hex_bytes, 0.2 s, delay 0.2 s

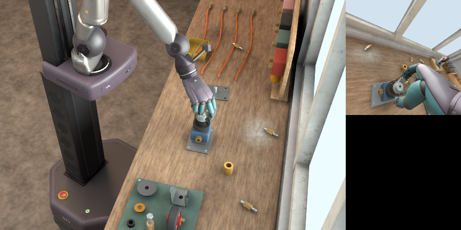R 104 1038 1051, 0 100 1, 64 1 -77, 56, tips 16 11 125, 23 82 126, 6 83 125, -10 41 66, -22 39 60. Base. Camera 1179, 1 71 70, 100 -1 0

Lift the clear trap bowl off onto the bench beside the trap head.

7FD8067FA806804CDA696800800800800800800800800800800800800800800800800800800
